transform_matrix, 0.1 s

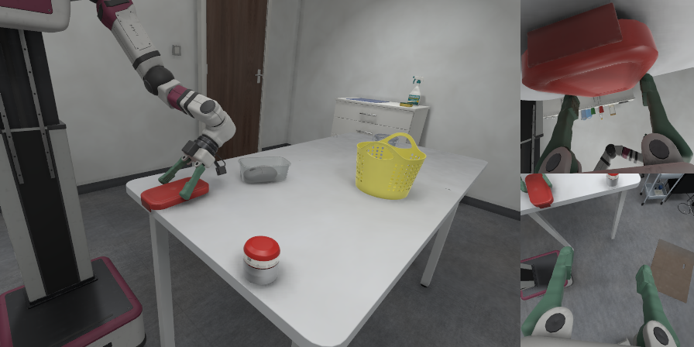R 551 -241 982, 26 63 -74, 85 -50 -13, 100. L 390 238 780, 0 -72 -69, 100 0 0, 97. Camera 1004 -80 1082, -65 67 -36, 70 71 7
right matrix: 0.451 0.854 0.258 0.551 0.596 -0.504 0.625 -0.241 0.665 -0.128 -0.736 0.982; gripper: 0.100
left matrix: -0.002 1.000 0.002 0.390 0.690 0.003 -0.724 0.238 -0.724 0.000 -0.690 0.780; gripper: 0.097

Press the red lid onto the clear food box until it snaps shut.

right matrix: 0.451 0.854 0.259 0.551 0.596 -0.504 0.625 -0.240 0.665 -0.128 -0.736 0.982
left gripper: 0.087
